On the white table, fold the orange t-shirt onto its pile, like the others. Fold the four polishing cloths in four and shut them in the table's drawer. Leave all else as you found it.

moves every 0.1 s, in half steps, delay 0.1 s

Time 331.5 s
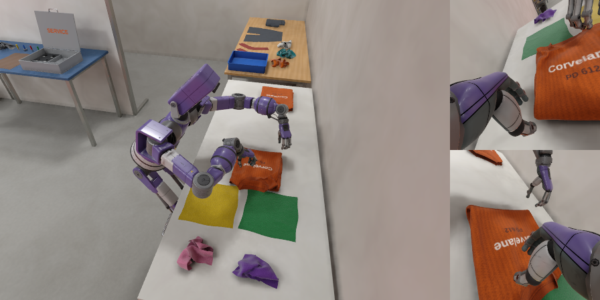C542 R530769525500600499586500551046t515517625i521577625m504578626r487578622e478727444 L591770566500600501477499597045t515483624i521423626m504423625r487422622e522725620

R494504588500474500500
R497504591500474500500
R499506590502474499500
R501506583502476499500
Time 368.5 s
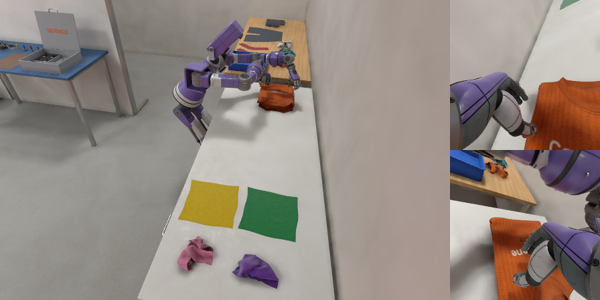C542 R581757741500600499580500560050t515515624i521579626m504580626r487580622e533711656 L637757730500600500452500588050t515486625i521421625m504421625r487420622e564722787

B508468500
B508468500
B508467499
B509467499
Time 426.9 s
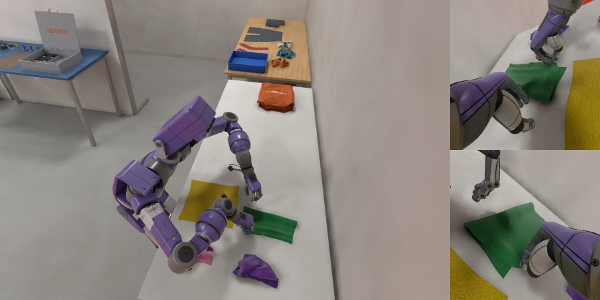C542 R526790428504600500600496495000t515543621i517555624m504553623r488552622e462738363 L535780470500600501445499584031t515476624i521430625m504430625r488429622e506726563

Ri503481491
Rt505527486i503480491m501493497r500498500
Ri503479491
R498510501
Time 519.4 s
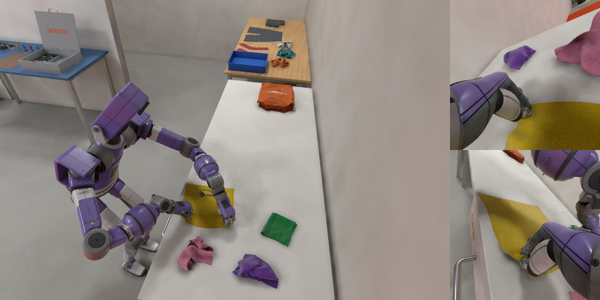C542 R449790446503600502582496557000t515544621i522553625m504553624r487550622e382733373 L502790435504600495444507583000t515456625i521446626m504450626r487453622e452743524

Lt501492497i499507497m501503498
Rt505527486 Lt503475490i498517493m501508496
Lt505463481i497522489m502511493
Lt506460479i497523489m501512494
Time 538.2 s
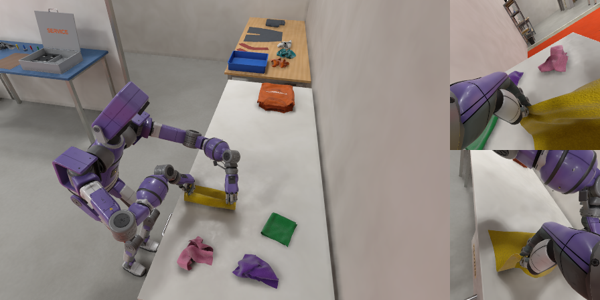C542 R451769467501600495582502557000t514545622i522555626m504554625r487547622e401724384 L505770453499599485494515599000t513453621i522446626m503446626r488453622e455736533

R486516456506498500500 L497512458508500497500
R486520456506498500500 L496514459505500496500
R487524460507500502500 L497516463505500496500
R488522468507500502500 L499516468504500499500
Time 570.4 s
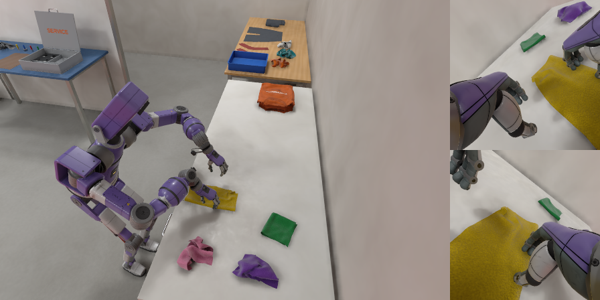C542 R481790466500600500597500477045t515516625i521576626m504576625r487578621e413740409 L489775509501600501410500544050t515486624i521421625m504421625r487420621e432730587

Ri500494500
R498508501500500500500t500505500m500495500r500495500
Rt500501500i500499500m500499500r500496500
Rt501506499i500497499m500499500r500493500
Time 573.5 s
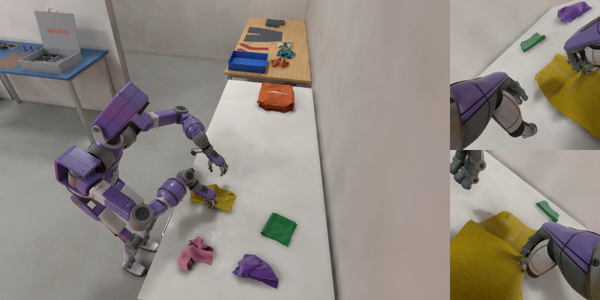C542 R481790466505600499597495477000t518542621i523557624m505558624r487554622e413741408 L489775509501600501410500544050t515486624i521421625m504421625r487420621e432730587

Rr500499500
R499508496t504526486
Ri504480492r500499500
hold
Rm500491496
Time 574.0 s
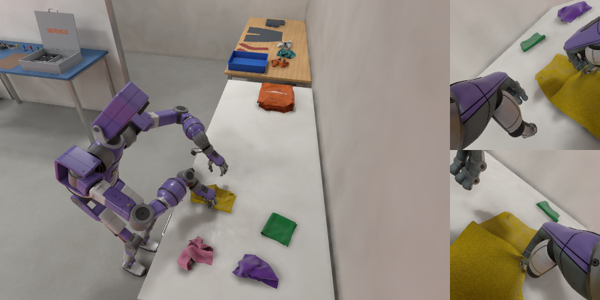C542 R481790467505600499597495478000t515542622i516557624m504556624r487552622e413741408 L489775509501600501410500544050t515486624i521421625m504421625r487420621e432730587

Rt504527486m500490496r500499500
Lt500503500i500497500m500497500r500497500
R499508496501500502500 L501500497
R499506496504500500500i503479492r500499500 L500500496
R499504496508498499500t505528486 L500502494498498501500
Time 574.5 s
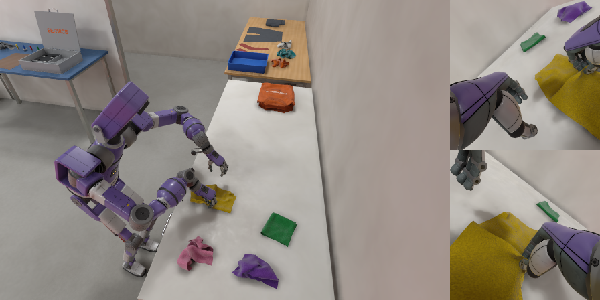C542 R481790466505600501597495478000t516541622i518556625m503555624r487552622e412741408 L490775509500600501410500544055t515488624i521418625m504418625r487418621e432731586

R499502496510498498500i502479491 L499502492
R499502498512496498500t502530485m502490496r500499500 L498502490500498500500
R499498498515496499500i496479490r500498500 L497500486500498500500
R499496496515496499500m501490496 L496502484500498500500
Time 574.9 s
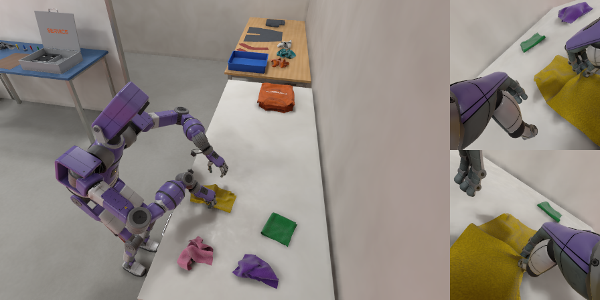C542 R481790466507599509598495480000t517542622i520557626m505554625r487550622e410742404 L489776507500600500409500542056t515489624i521418625m504418625r487417621e433732585

R499496496514496497500 L498502482500498500500
R499494496514496497500t502530484i497477490m500489495 L498502482500498500500
R499494498514498497500 L497502480
R501494497514498497500 L494504479500498500500
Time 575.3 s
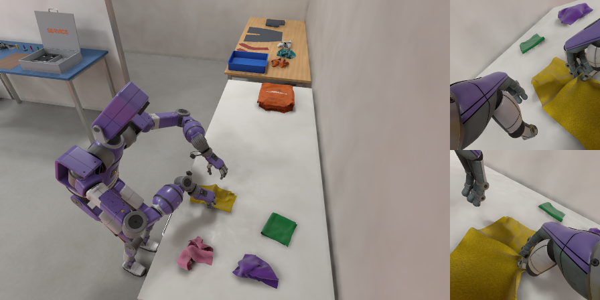C542 R480788466508598519598495482000t519541623i523556626m504554625r487549622e407743400 L488776503500600500409500541056t515489624i521418625m504418625r487417621e435734582

R499494498515496494500t501531483r500499500 L494504477500498500500
R499494496515496494500t501532483 L495504474
R499496496514498497500 L494504472500498500500
R501496497514498497500 L493506470
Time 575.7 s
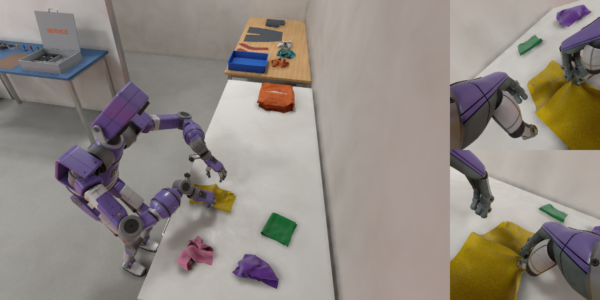C542 R480787466511595530598494483000t519541623i523556626m504554625r487548622e403745396 L487777497500600500408500540056t515489624i521418625m504418625r487417621e438737578

R499496498514496497500i496477489m501489494 L493506470
R499496498512496498500 L494504472499500498500
R499496498511498496500 L493504475
R500498500509498497500 L494504479e510502486
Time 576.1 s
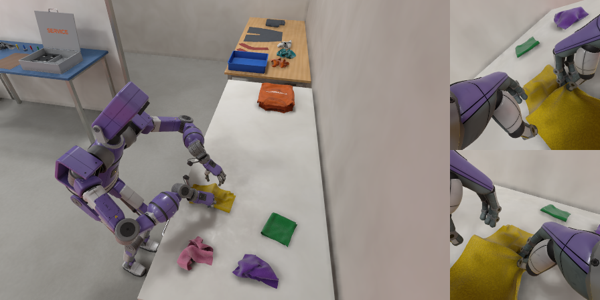C542 R480786466512591539599493485000t519541623i523556626m505554625r487548622e400746394 L486778491501600499408501539056t515489624i521418625m504418625r487417621e440740573

L497502486
R500500500
hold
hold
L500504500498498501500t500498500r500503500
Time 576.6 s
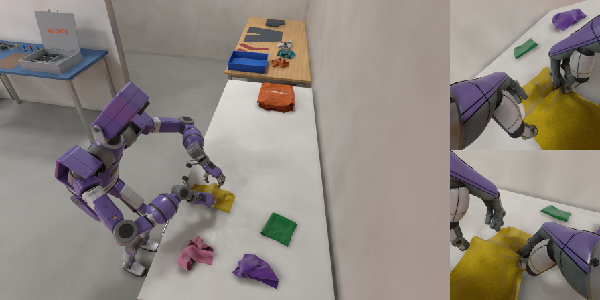C542 R480786466512591541599493485000t519541623i523556626m505554625r487548622e399746393 L485778489501600499408501539056t515489624i521418625m504418625r487417621e441740572

L501510497t500492500i500504500m500502500
L502518495498496501500t500497500i500502500r500502500
L502524495496496501500t500494500i500504500
L502526495496496500500t500502500i500501500m500501500
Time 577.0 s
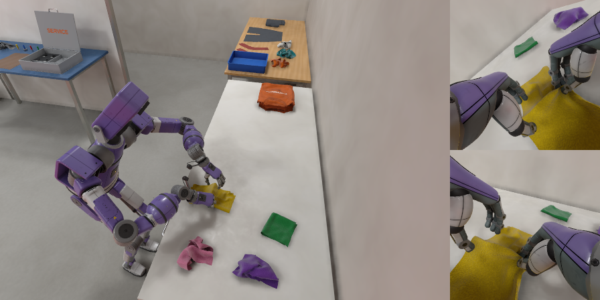C542 R480786466512591540599493485000t519541623i523556626m505554625r487548622e399746393 L486781489500600498407501537049t515484624i521421625m504420625r487420621e440741571

L503526497496496500500
L501526497494494500500i500499500
L502524499494494500500
L500518500496496500500
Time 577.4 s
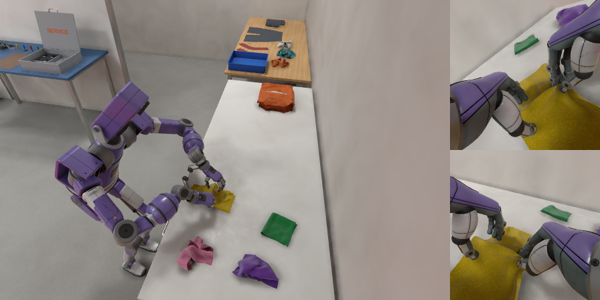C542 R480786466512591540599493485000t519541623i523556626m505554625r487548622e399746393 L486787488500600493406503533050t515485624i521421625m504420625r487420621e439744571

L500510500497496499500
L500506500497498499500
hold
hold
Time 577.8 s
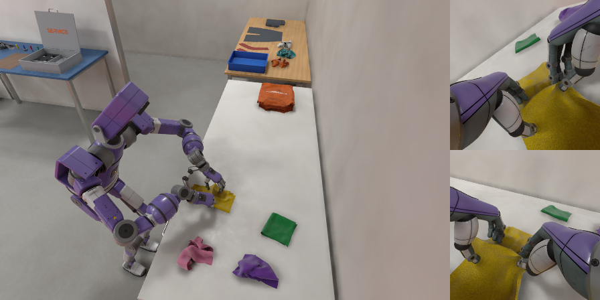C542 R480786466512591540599493485000t519541623i523556626m505554625r487548622e399746393 L486788488501600492405504532050t515486624i521421625m504420625r487420621e438745572

hold
Lt500495500i500505500m500505500r500505500
hold
Lt500495500m500505500r500505500
Lt500496500i500504500m500505500r500505500
Lt500496500i500504500m500505500r500505500
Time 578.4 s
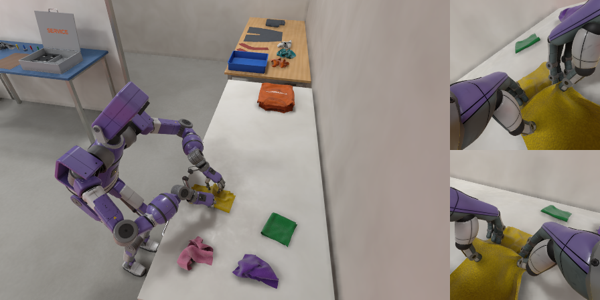C542 R480786466512591540599493485000t519541623i523556626m505554625r487548622e399746393 L486788488501600492405504532041t515481624i521425625m504425625r487425621e438745572

Li500504500m500505500r500505500
Lt500496500i500504500m500505500r500505500
Lt500496500i500504500m500505500r500505500
Lt500496500i500504500m500505500r500505500
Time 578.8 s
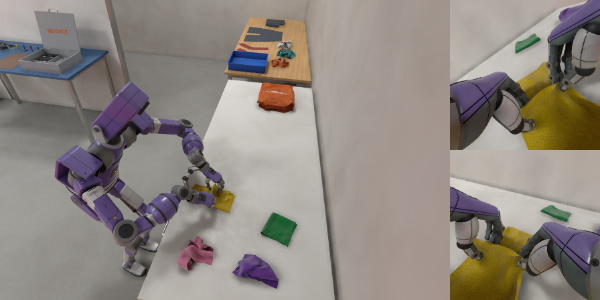C542 R480786466512591540599493485000t519541623i523556626m505554625r487548622e399746393 L486788488501600492405504532031t515477624i521430625m504432625r487431621e438745572

Lt500496500i500504500m500505500r500505500
Lt500496500i500504500m500505500r500505500
Lt500496500i500504500m500505500r500505500
Lt500495500i500504500m500505500r500505500
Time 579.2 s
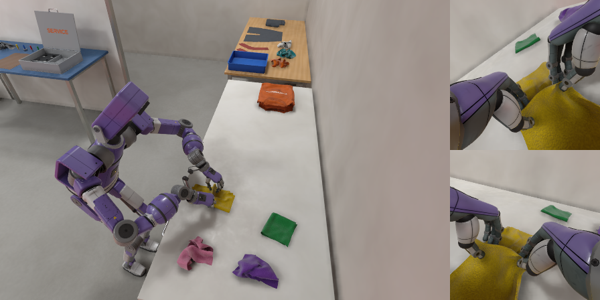C542 R480786466512591540599493485000t519541623i523556626m505554625r487548622e399746393 L486788488501600492405504532021t515472624i521435625m504438625r487437621e438745572

Lt500495500i500504500m500505500r500505500
Lt500495500i500504500m500505500r500505500
Lt500495500i500504500m500505500r500505500
Lt500495500i500504500m500505500r500505500
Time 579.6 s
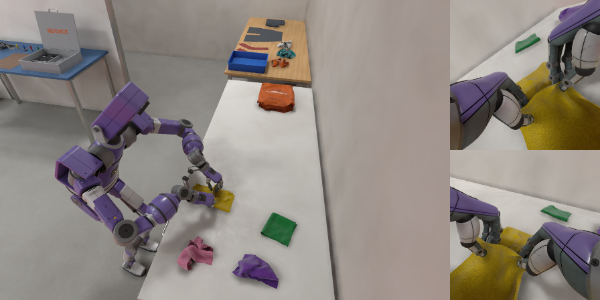C542 R480786466512591540599493485000t519541623i523556626m505554625r487548622e399746393 L486788488501600492405504532010t515467624i521440625m504444626r487443622e438745572

Lt500495500i500505500m500505500r500505500
Lt500495500i500505500m500506500r500505500
Lt500495500i500505500m500506500r500505500
Lt500493499i500506500m500506499r500505500
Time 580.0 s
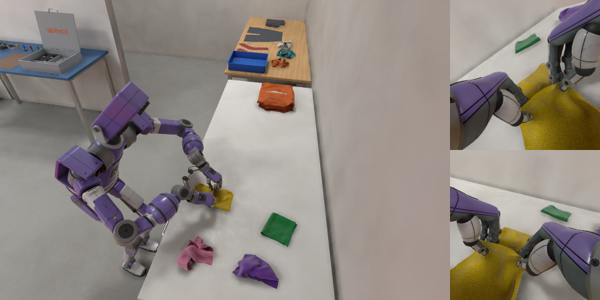C542 R480786466512591540599493485000t519541623i523556626m505554625r487548622e399746393 L486788488501600492405504532002t515464625i521444626m504448626r487449622e438745572

Lt500493499i500506499r500503500
Lt500496498i500508498m500503498
Lt501486496i499507497m500506497
Lt502472489i498514494m501510495
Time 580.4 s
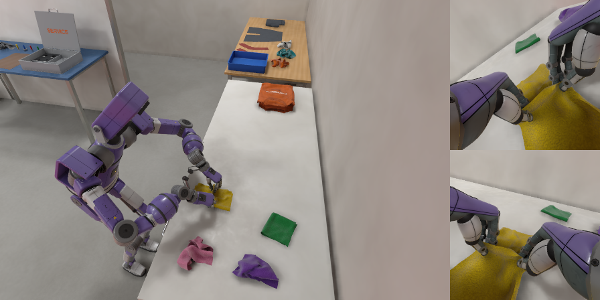C542 R480786466512591540599493485000t519541623i523556626m505554625r487548622e399746393 L486788488501600492405504532001t515465626i522448626m504450627r487453622e438745572

Lt504460481i498520490m501513493
Lt505458479i498523489m502514492
hold
hold
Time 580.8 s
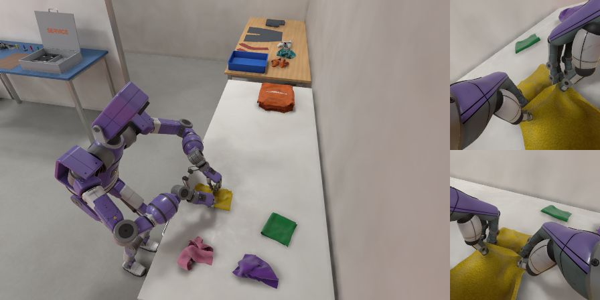C542 R480786466512591540599493485000t519541623i523556626m505554625r487548622e399746393 L486788488501600492405504532000t515463626i521447626m505449627r487453622e438745572

Lm502515492
Li497524488
hold
hold
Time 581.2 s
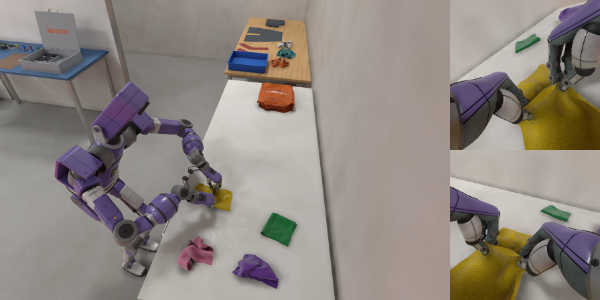C542 R480786466512591540599493485000t519541623i523556626m505554625r487548622e399746393 L486788488501600492405504532000t516462626i522447626m504449627r487453622e438745572

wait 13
R500498500 L500496500498500501500
R501494502498498501500 L501492502494500502500
R503490501496498501500 L501488502492502503500
R503486501495498504500 L501484504491504503500
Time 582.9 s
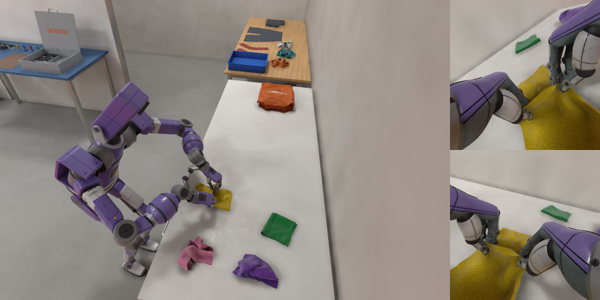C542 R480785466512591540599493486000t519541623i523556626m505554625r487548622e400745393 L486787488500599489405504532000t516462626i522447626m504449627r487453622e437744573

R503480501493496505500 L503476503486504503500
R503474503492496503500 L503472503484502504500
R505472502492496503500 L501470504483502506500
R504470500493496505500 L501466504485504506500
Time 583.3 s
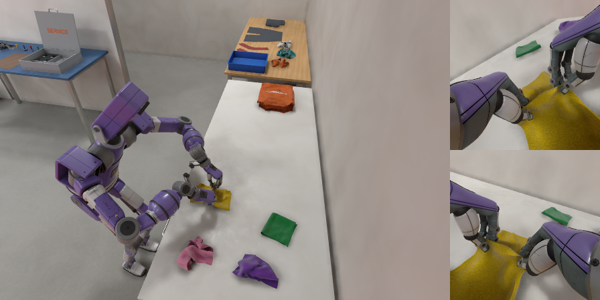C542 R481781466509593536599495489000t519541623i523556626m505554625r487548622e403741394 L487782488497598480406504534000t516462626i522447626m504449627r487453622e436741577

R506466500494496502500 L505462502490502502500
R508462499496498501500 L506458500494502500500
R510456498 L510454498
R514454497 L514452497
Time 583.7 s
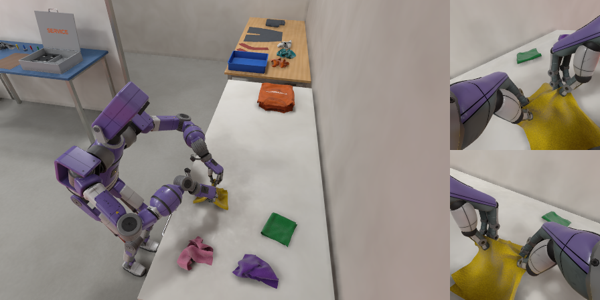C542 R482773466506594532600496491000t519541623i523556626m505554625r487548622e406735394 L487774488495596473406505535000t516462626i522447626m504449627r487453622e436738579

R518454496 L518452496e518480491
R519458495 L520456497
R522462496 L525462497
R526466497 L528466494
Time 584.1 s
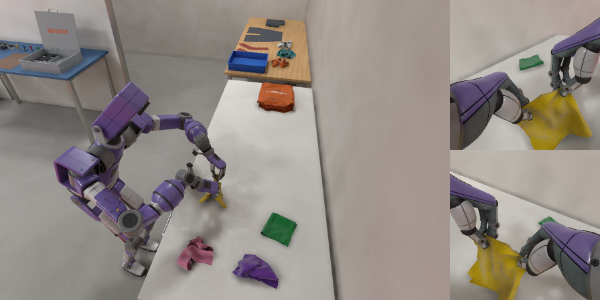C542 R486764465506594532600497491000t519541623i523556626m505554625r487548622e409730395 L491764488495596473406505535000t516462626i522447626m504449627r487453622e440735576

R534468494 L533468492
R538474493 L538472493
R540476492 L538476493
R536482493 L537482495
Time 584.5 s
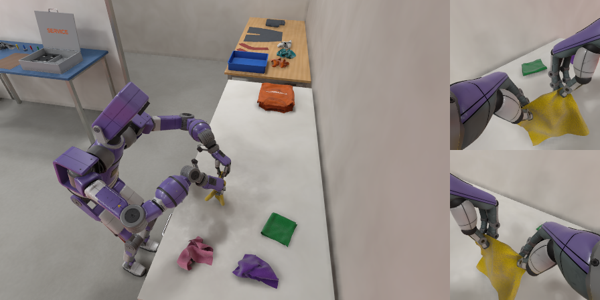C542 R493758464506594532600497491000t519541623i523556626m505554625r487548622e413726399 L499757486495596473407505535000t516462626i522447626m504449627r487453622e444733571

R530486495 L530488495
R522492496 L522492496
R510496498
hold
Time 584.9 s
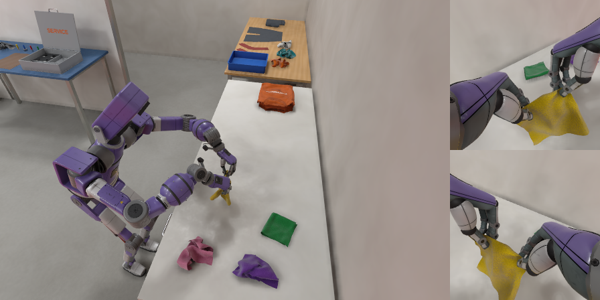C542 R499755463506594532600497491000t519541623i523556626m505554625r487548622e415724401 L504755485495596473407505535000t516462626i522447626m504449627r487453622e446733568

L500500500
hold
hold
hold
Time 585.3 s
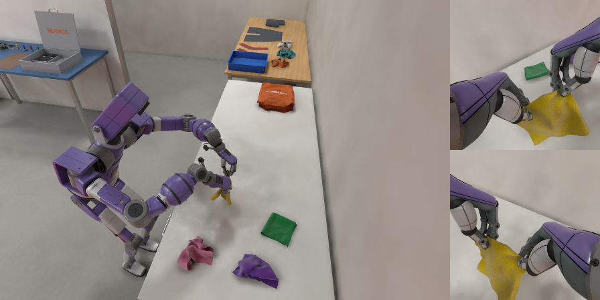C542 R499755463506594532600497491000t519541623i523556626m505554625r487548622e415724401 L505755485495596473406505535000t516462626i522447626m504449627r487453622e446733568

hold
hold
hold
hold
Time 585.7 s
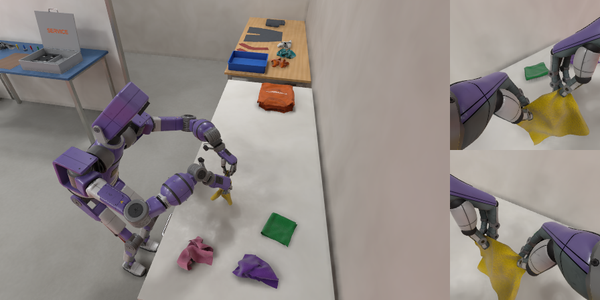C542 R499755463506594532600497491000t519541623i523556626m505554625r487548622e415724401 L504755485495596473406505535000t516462626i522447626m504449627r487453622e446733568

hold
hold
hold
hold
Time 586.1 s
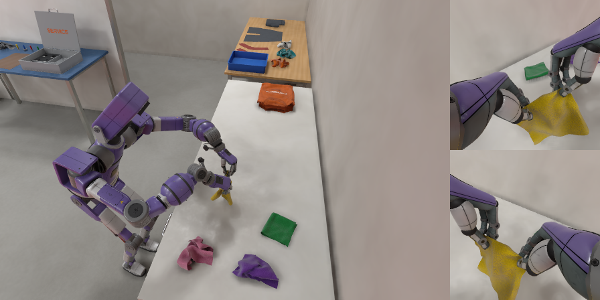C542 R499755463506594532600497491000t519541623i523556626m505554625r487548622e415724401 L504755485495596473406505535000t516462626i522447626m504449627r487453622e446733568

hold
hold
hold
hold
R494500500501500502500 L494500502501500502500
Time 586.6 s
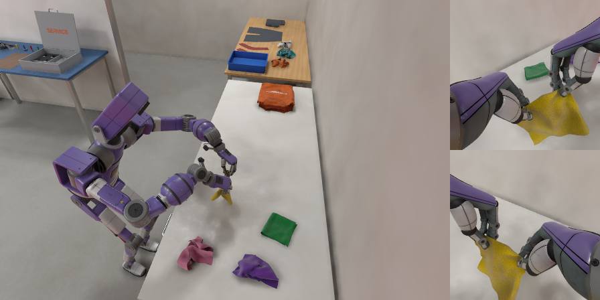C542 R499755463506594532600497491000t519541623i523556626m505554625r487548622e415724401 L504755485495596473406505535000t516462626i522447626m504449627r487453622e446733568

R486500503501498504500 L484500504502500506500
R476500505500498506500 L474498505503502508500
R468500505502498510500 L469498507502502510500
R460498506502496512500 L461498510502504512500
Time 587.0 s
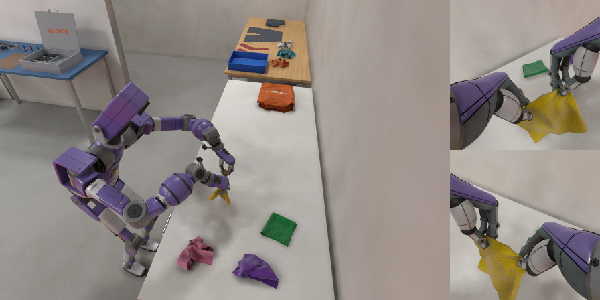C542 R494755464502594533600501492000t519541623i523556626m505554625r487548622e414724400 L500755486490596474407500536000t516462626i522447626m504449627r487453622e445732570

R455498506500494513500 L455500510505504513500
R451500507501494515500 L453500511505504513500
R452500509501496515500 L455500510503504514500e493488515
R454500508501496515500 L455500510503504514500
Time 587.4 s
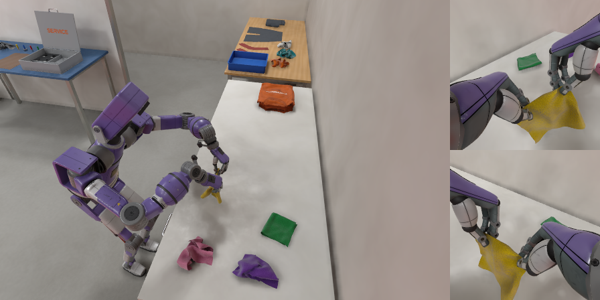C542 R484755465491594534599511496000t519541623i523556626m505554625r487548622e412724397 L489755488480595477408490538000t516462626i522447626m504449627r487453622e444731573

R454500508501496515500 L454500508503504514500
R450502510501494515500 L450502508504504516500
R444502510503494514500 L445502512504504516500
R442504511503496514500 L441502513503504514500
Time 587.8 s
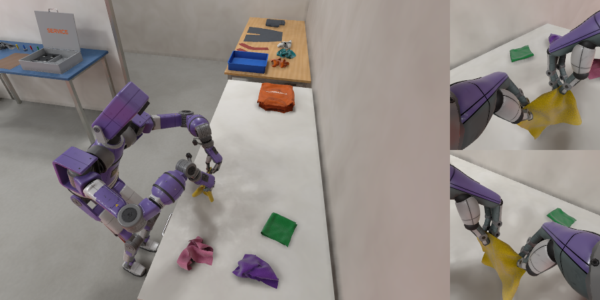C542 R473755468481592534598521499000t519541623i523556626m505554625r487548622e410724394 L478755491470593480411480540000t516462626i522447626m504450627r487453622e442729576

R440504511504496516500 L440504511503504514500
R444506510502494516500 L447504511504504516500
R454506508504494516500 L454506508502504516500
R468508505503494514500 L466508506502504516500
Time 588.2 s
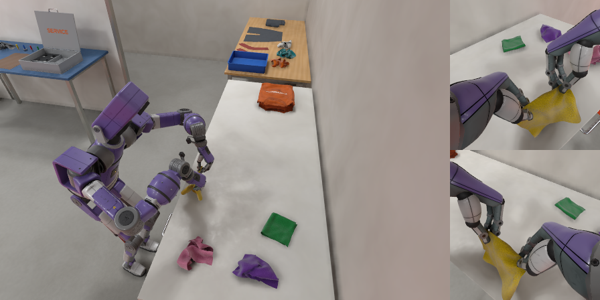C542 R461756470470588536595531503000t519541623i523556626m505554625r487548622e408725392 L466756493460590483415470542000t516462626i522447626m504450627r487453622e440729579

R482510504503496514500 L482512502503504514500
R502524499502496510500 L504524499502504510500
R520536497501498508500 L520536497501502508500
R530544495 L530542495
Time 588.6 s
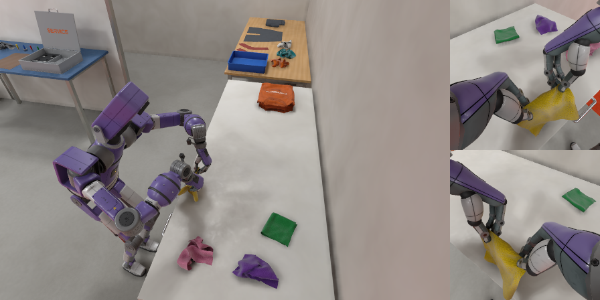C542 R460761470462585536592538506000t519541623i523556626m505554625r487548622e409727394 L465761493452586485418462544000t516462626i522447626m504450627r487453622e440731578

R531544493501498504500 L534542494501502502500
R533542492 L534542494501502502500
R534538494 L534540494
R536536493500500500500 L534538494501500502500
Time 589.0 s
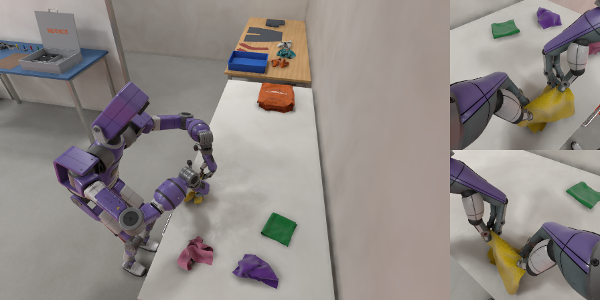C542 R467769469460584536591540507000t519541623i523556626m505554625r487548622e410731397 L472769492450586486420460544000t516462626i522447626m504450627r487453622e441735574

R536536493 L534534494
R535536491 L536534493e510506481
R536534493500500500500 L536532493
R538532493 L538530494
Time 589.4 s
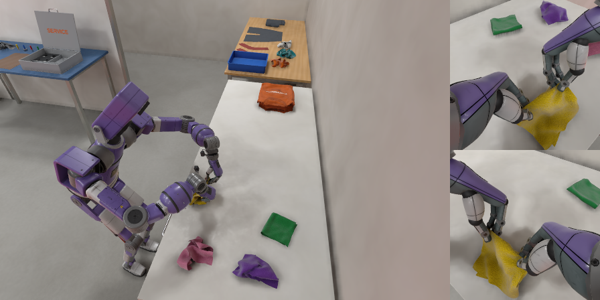C542 R475777467459584536591541508000t519541623i523556626m505554625r487548622e412733401 L480777490449585487420459544000t516462626i522447626m504450627r487453622e443737570

R538530493 L540530494
R538528493 L540530494
R540528492 L538528493
R538524493 L538524493
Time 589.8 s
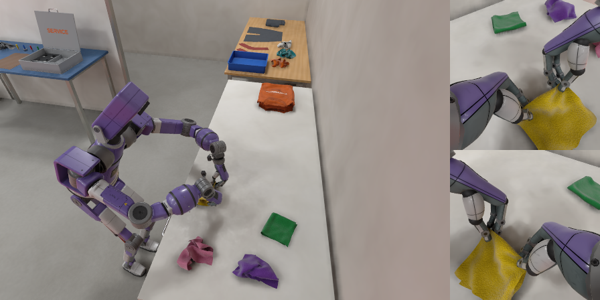C542 R483783466459584536591541508000t519541623i523556626m505554625r487548622e415734408 L488783489449585487420459545000t516462626i522447626m504450627r487453622e445740564

R534520494 L534518494
R526514495 L524512495
R518508496 L516510498500500500500
R508504497 L510506498
